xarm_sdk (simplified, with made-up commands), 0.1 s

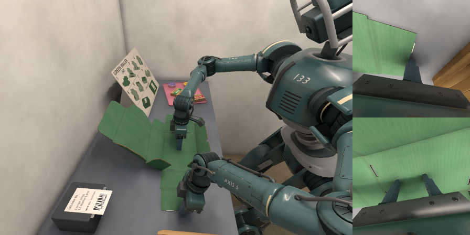R 477 -49 15, 5 0 -100, 0 100 0, 60. L 471 268 15, 27 9 -96, -3 100 8, 0. Base. Camera 505 594 615, -2 -81 -58, -100 1 2
right.set_servo_cartesian([477.1, -49.2, 15.2, -179.8, 2.7, 179.8])
right.set_gripper_position(461)
left.set_servo_cartesian([470.7, 267.6, 14.7, 175.0, 15.7, -179.6])
left.set_gripper_position(0)
base.move(0.0, 0.0, 0.0)

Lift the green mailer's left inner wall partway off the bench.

right.set_servo_cartesian([477.2, -48.3, 5.2, -179.6, 2.7, 179.8])
right.set_gripper_position(466)
left.set_servo_cartesian([471.6, 257.6, 18.8, 176.2, 15.4, -179.8])
base.move(-0.2, -0.2, 0.0)
